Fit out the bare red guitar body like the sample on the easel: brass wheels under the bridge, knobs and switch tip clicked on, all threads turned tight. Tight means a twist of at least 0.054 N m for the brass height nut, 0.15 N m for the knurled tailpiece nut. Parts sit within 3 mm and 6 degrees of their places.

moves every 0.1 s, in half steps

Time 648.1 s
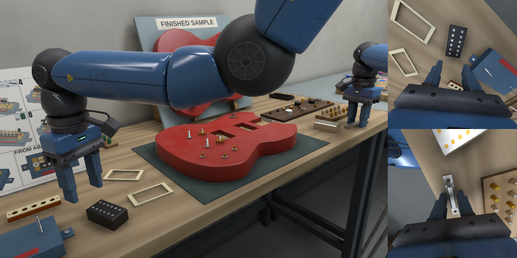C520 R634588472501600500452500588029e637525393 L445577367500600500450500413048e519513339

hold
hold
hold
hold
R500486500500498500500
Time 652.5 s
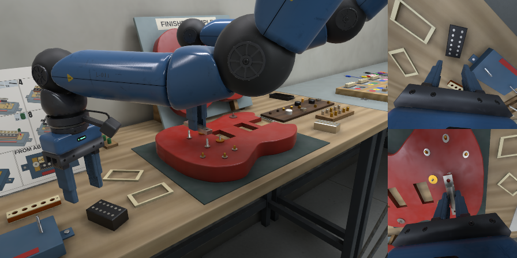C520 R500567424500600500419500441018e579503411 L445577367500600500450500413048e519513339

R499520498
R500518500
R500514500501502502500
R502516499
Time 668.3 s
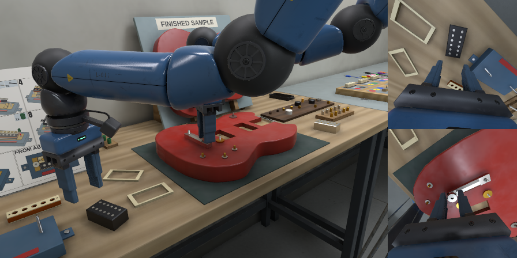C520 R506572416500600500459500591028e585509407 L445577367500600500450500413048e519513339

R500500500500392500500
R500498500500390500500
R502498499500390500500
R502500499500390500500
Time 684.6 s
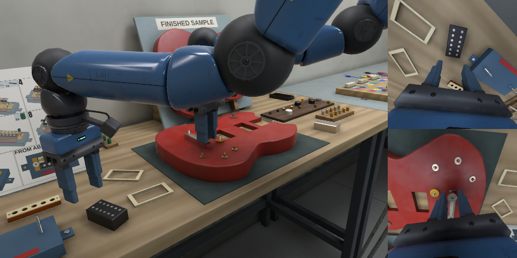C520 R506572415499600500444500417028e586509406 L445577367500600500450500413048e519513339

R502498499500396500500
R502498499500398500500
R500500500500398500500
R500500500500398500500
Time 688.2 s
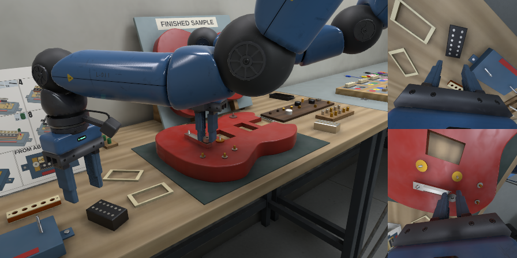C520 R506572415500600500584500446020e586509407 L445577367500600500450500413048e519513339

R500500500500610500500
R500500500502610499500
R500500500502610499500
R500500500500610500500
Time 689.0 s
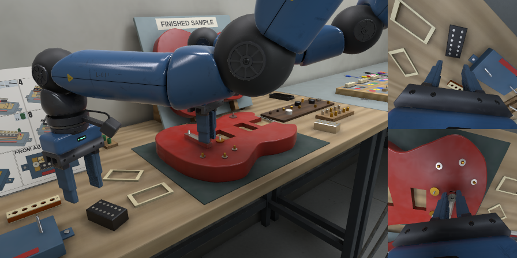C520 R506572415500600500437500422020e586509407 L445577367500600500450500413048e519513339

R500500500502610499500
R500500500502610499500
R500500500500610500500
R500500500500610500500
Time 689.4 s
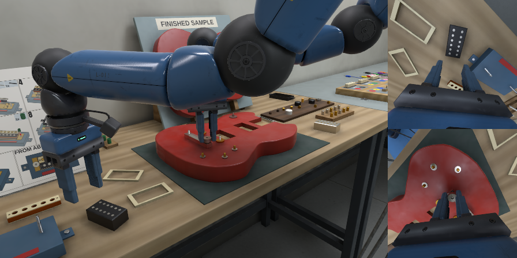C520 R506572415500600500400500495020e585509406 L445577367500600500450500413048e519513339

R500500500500610500500
R500500500500610500500
R500500500500610500500
R500500500500604500500
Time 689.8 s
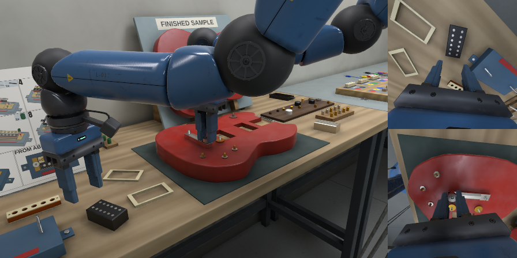C520 R506572415500600500429500570020e585509407 L445577367500600500450500413048e519513339

R500500500500564500500
R500500500500522500500
hold
hold
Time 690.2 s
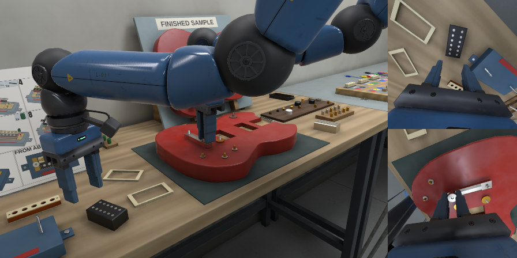C520 R506572415500600500452500588020e585509407 L445577367500600500450500413048e519513339

R500500500500546500500
R500500500500586500500
R500500500500562500500
R500500500500522500500
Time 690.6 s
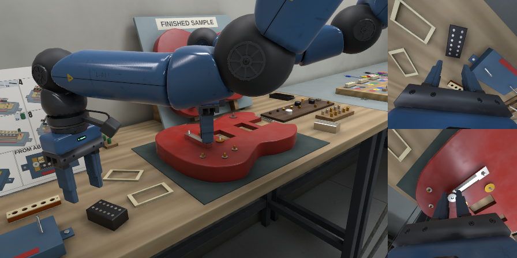C520 R506572415500600500488500599020e585509407 L445577367500600500450500413048e519513339

hold
hold
R500500500500498500510
R500500500502498499508
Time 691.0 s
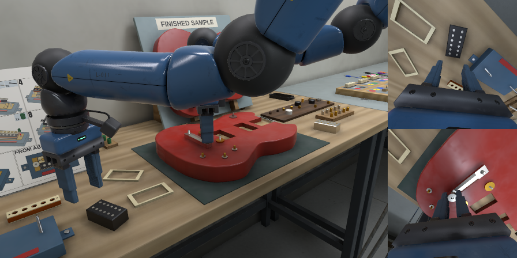C520 R506572415500600500492500600020e585509407 L445577367500600500450500413048e519513339

hold
R500500500500500500500
hold
hold
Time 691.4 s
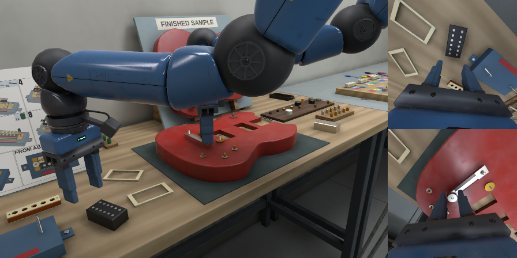C520 R506572415500600500491500600028e585509407 L444577367500600500450500413048e519513339

R502500499500494500500
R502500499500458500500
R500498500500418500500
R500498500500400500500
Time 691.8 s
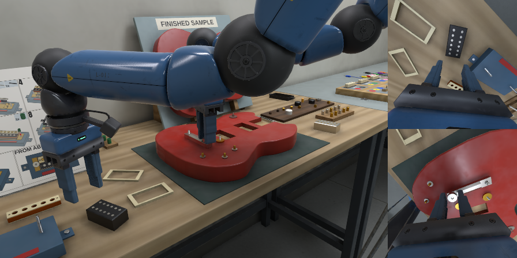C520 R506572415500600500452500588028e585509407 L445577367500600500450500413048e519513339

R500500500500396500500
R500500500500396500500
R500500500500398500500
R500498500500396500500
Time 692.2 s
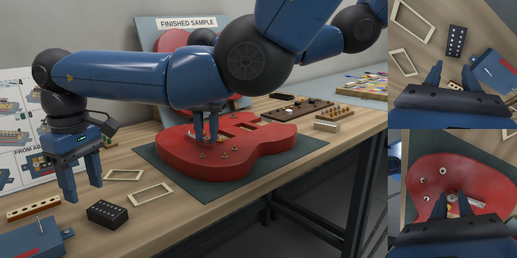C520 R506572415500600500407500538028e585509406 L444577367500600500450500413048e519513339

R503498501500396500500
R502500499500398500500
R500500500500398500500
R500500500499396498500
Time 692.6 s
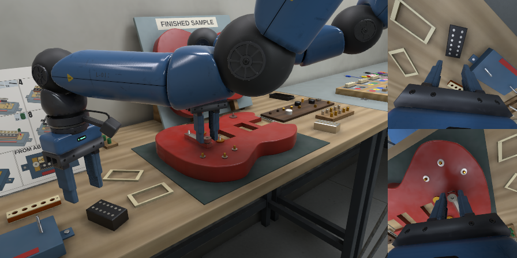C520 R506572415500600501412500452028e586509406 L445577367500600500450500413048e519513339

R500500500499396498500
R500500500498396501500
R500498500498398501500
R502498499500398500500
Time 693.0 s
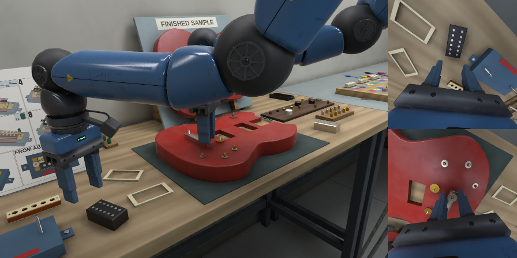C520 R506572415500600500472500404028e586509407 L444577367500600500450500413048e519513339

R500500500500396500500
R500500500500396500500
R500498500500398500500
R502500499500398500500
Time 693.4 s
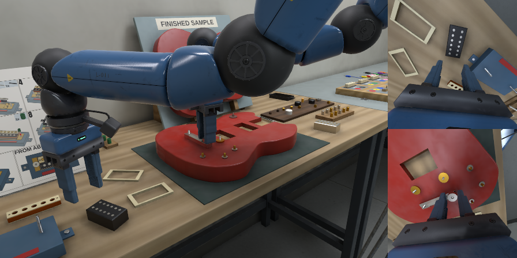C520 R506572415500600500548500412028e585509407 L444577367500600500450500413048e519513339

R500500500500396500500
R500500500500396500500
R500498500500398500500
R502498499500398500500
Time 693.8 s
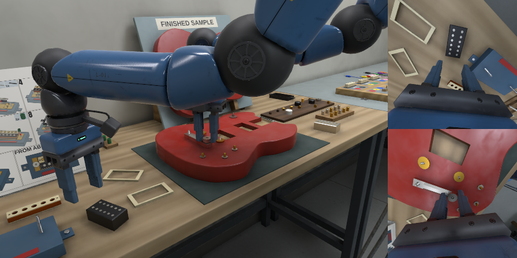C520 R506572415500600500596500472028e585509407 L445577367500600500450500413048e519513339

R500500500498396501500
R500500500498396501500
R500500500500396500500
R502500499500398500500
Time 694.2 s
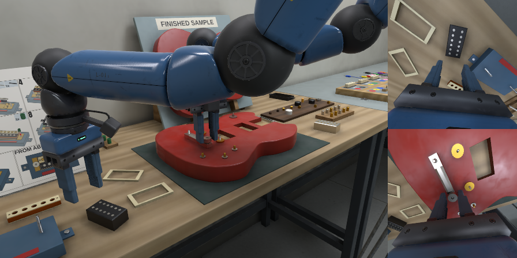C520 R506572415500600500588500548028e585509407 L445577367500600500450500413048e519513339

R500498500500404500500
R501498502501440502500
hold
R502500499500498500500
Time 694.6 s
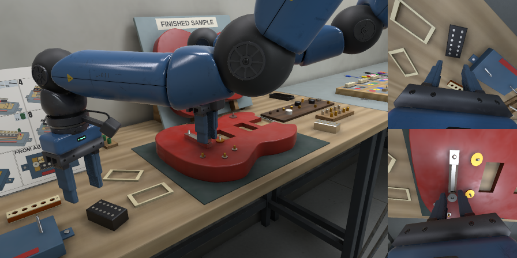C520 R506572415500600500565500576028e586509407 L445577367500600500450500413048e519513339

R500500500500500500483
hold
hold
hold
hold
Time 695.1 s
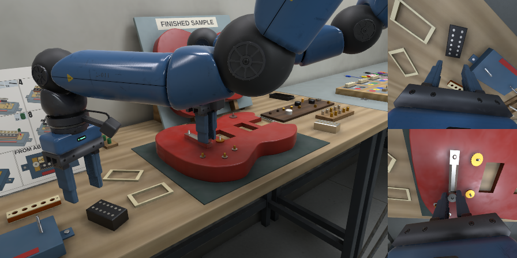C520 R506572416500600500565500576021e585509407 L444577367500600500450500413048e519513339

hold
R502500499500508500500
R502500499500542500500
R502500499500580500500
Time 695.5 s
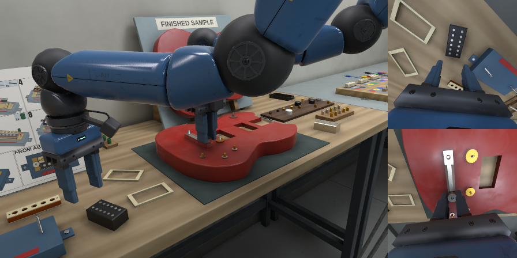C520 R506572416500600500580500560021e585509407 L444577367500600500450500413048e519513339

R502500499500598500500
R500500500500600500500
R500500500500600500500
R500500500500600500500
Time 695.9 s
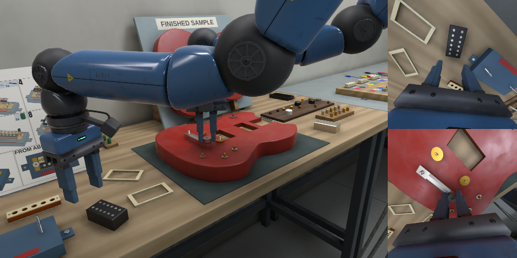C520 R506572416500600500599500488021e585509407 L445577367500600500450500413048e519513339

R500500500500600500500
R499500498500602500500
R499500498500602500500
R499500498500600500500
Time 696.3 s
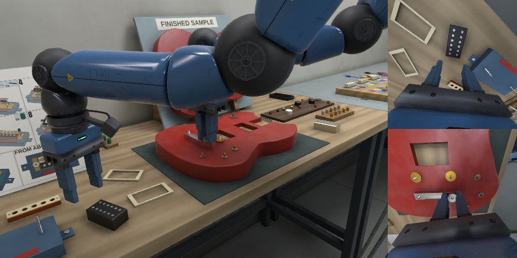C520 R506572416500600500563500423021e586509407 L445577367500600500450500413048e519513339

R500500500500600500500
R500500500500600500500
R500500500500602500500
R500500500500602500500
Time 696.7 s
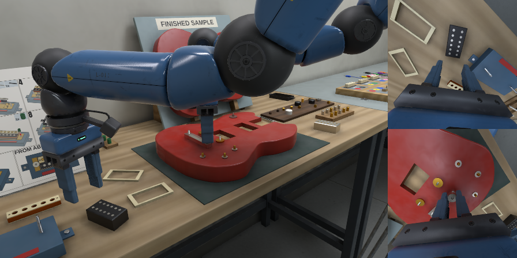C520 R506572415500600500492500400021e586509407 L445577367500600500450500413048e519513339

R498500501500600500500
R498500501500600500500
R498500501500602500500
R500500500500596500500
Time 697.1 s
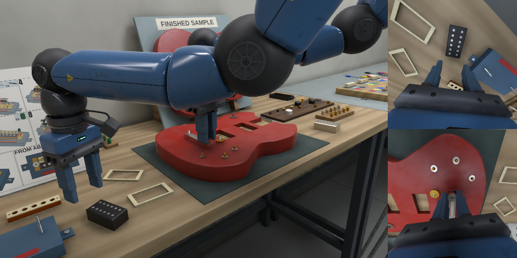C520 R506572416500600500426500433021e585509407 L444577367500600500450500413048e519513339

R502500499500560500500
R502500499500522500500
hold
hold
hold
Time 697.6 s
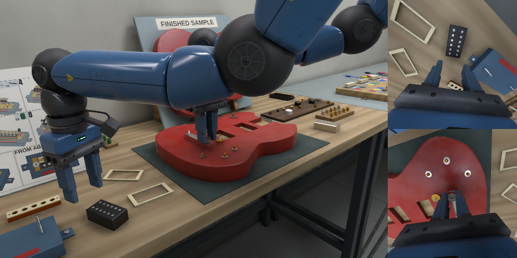C520 R506572416500600500416500446020e586509407 L445577367500600500450500413048e519513339

R502500499500526500500
R502500499500544500500
R500500500500534500500
hold
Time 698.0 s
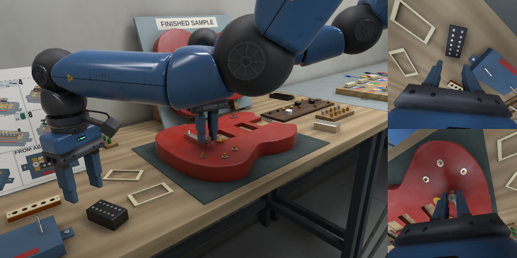C520 R506572415500600500407500464021e586509406 L445577367500600500450500413048e519513339

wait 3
R500500500500500500510
R500500500500500500508
hold
hold
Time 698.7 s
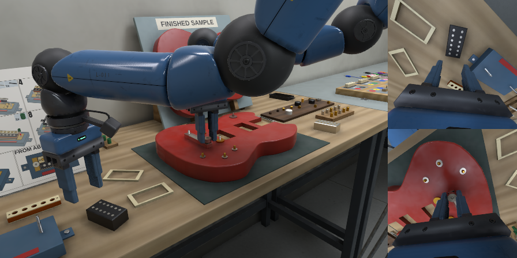C520 R506572415500600500406500465029e586509406 L445577367500600500450500413048e519513339

hold
R500498500
hold
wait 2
R500490500
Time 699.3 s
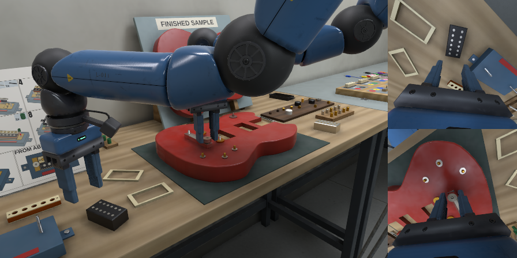C520 R506572416500600500406500465029e586509407 L445577367500600500450500413048e519513339

R500480500
R502478499
R502482499
R500488500
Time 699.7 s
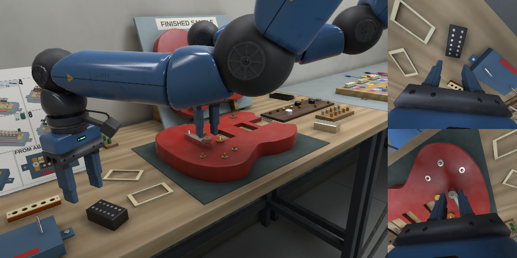C520 R506568415500600500406500465029e586509406 L445577367500600500450500413048e519513339

hold
hold
hold
L502480496
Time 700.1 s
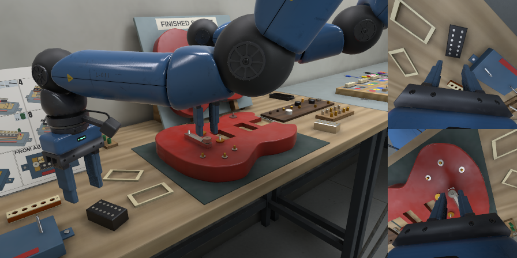C520 R506567416500600500406500465029e586509407 L445577367500600500450500413048e519513339

L505460490
L517450467
L531452441
L541470420
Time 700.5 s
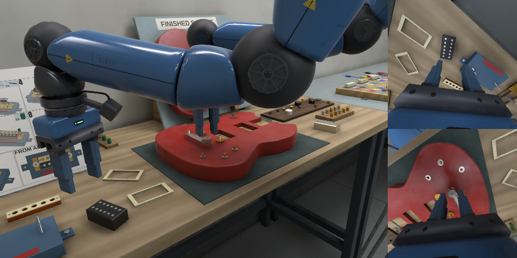C520 R506568416500600500406500465029e586509407 L449566358500600500450500413048e524516335

L544490414
L536500431
L523502454
L512502478
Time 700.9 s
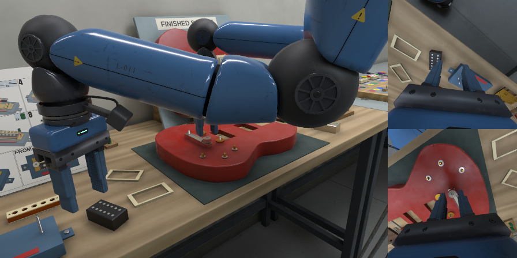C520 R506567415500600500406500465029e586509406 L456566345500600500450500413048e533520329

L503500493
hold
hold
B500499500
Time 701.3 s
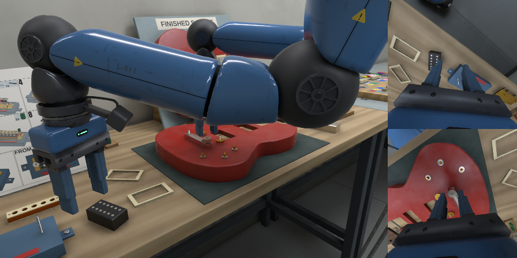C520 R506567416500600500406500465029e586509407 L456566344500600500450500413048e533520329

B505496500
B513490500
B520484499
B523481499
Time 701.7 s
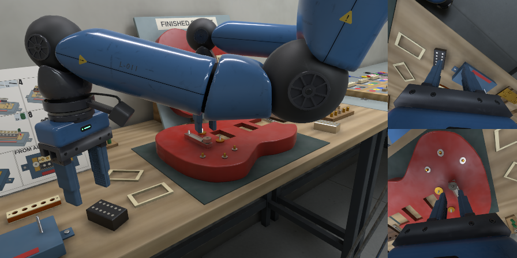C520 R505567420500600501406500465029e585509413 L455566349500600501450501413048e532520335

B521482499
B514488500
B505495500
hold
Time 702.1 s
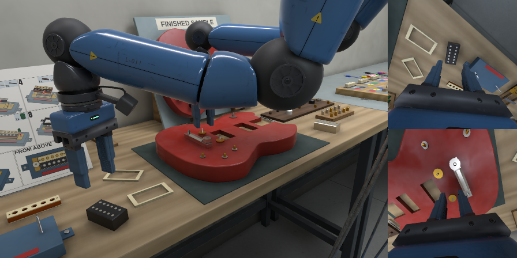C520 R505568432500600499406500466029e584509422 L454566361500600499450499413048e531520344

hold
hold
hold
hold
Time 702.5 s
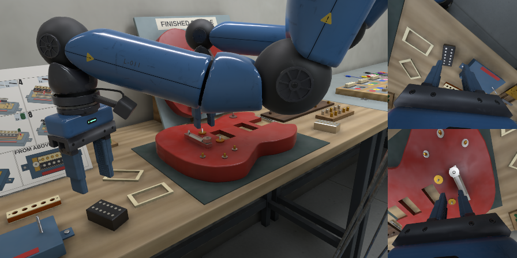C520 R505567429500600500406500465029e584509420 L454566358500600500450500413048e532520343

hold
hold
hold
hold
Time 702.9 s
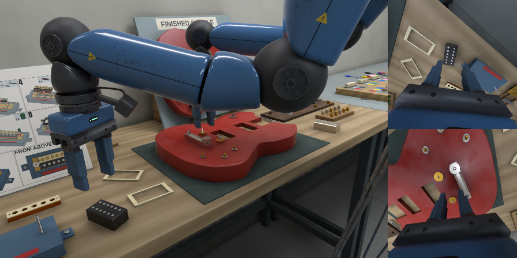C520 R505567430500600500406500466029e584509421 L454566359500600500450500413048e531520344

R514498510500498500503
R531500530
R553502552500498500500
R570500567
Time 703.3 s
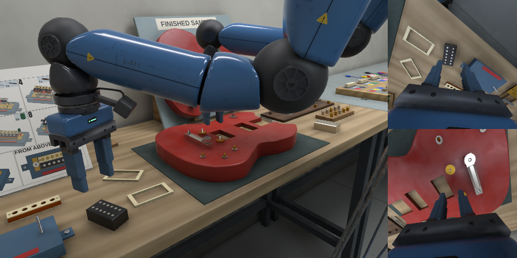C520 R513568438500600500407500464032e590513423 L454566359500600500450500413048e531520343

R579500570500498500500
R582498571500496500500
R583498572
R581500573502498499500
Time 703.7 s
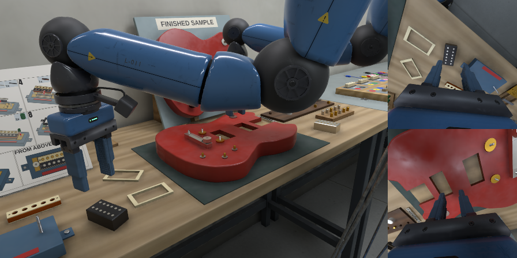C520 R529567452499600500407499462032e604519426 L454566359500600500450500413048e531520344

R583502575502496499500
R583500575
R583500575499498498500
R581500573499498498500
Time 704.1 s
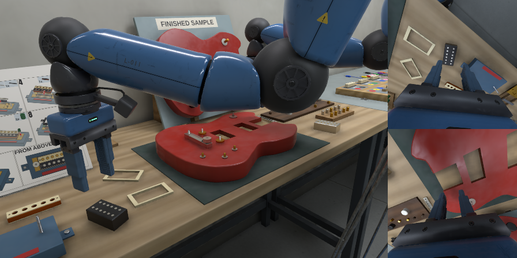C520 R547567468499600500408499460032e615522428 L454566359500600500450500413048e531520344

R581500573502496499500
R583500575
R583500575502498499500
R581500573500498500500
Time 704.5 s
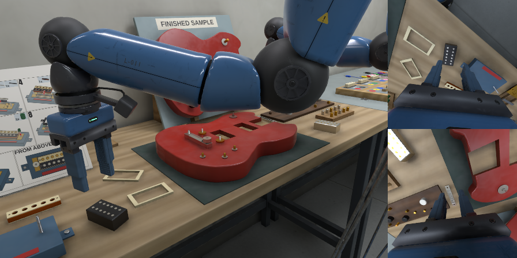C520 R566567485499600500409499458032e622523429 L454566359500600500450500413048e531520343

R583500575500498500500
R583500575502496499500
R581500576
R581500576501498497500
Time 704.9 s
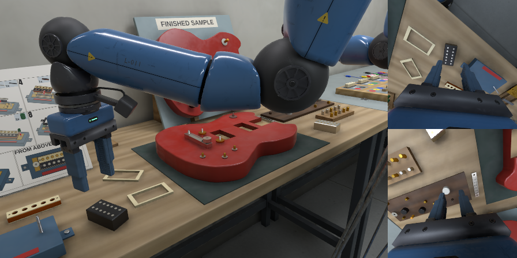C520 R586567503499600500410499456032e625523433 L454566359500600500450500413048e531520343

R581498576502498499500
R581498576502496499500
R583500575
R583500575500498500500
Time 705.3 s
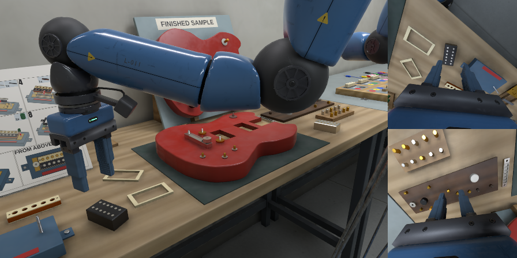C520 R604567519499600500411499454032e627521442 L454566359500600500450500413048e531520343

R581498576500498500500
R581498576502498499500
R581498573502496499500
R579502570
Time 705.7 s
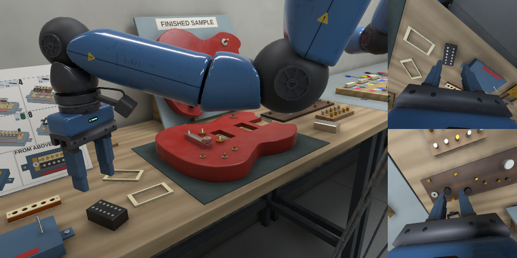C520 R623567536499600500412499452032e631516455 L454566359500600500450500413048e531520343

R568520563502498499500
R554536550502498499500
R531540530502498499500
R509532511502498499500
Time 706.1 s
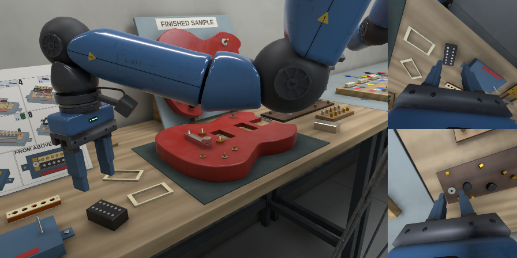C520 R633575545499600500413499451032e635511465 L454566359500600500450500413048e531520344

R501522502
R500510500
R499504498500498500500
hold
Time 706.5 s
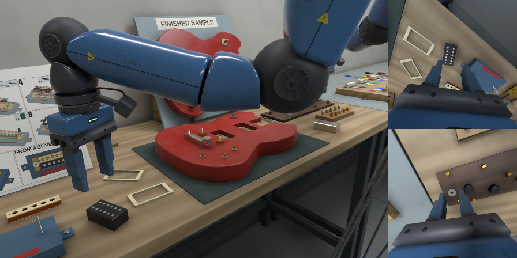C520 R633577545500600500414500449032e635510465 L454566359500600500450500413048e531520344

R500500500500500500500
hold
hold
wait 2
R499514503
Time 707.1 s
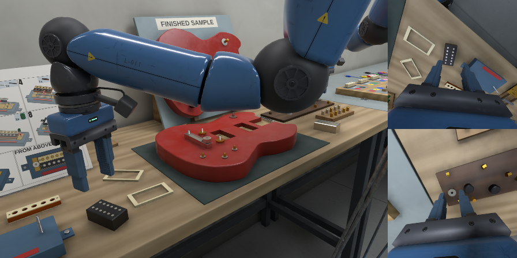C520 R633577545500600500414500450032e635510465 L454566359500600500450500413048e531520344

R499530506
R501532504
R501526502
R500518500
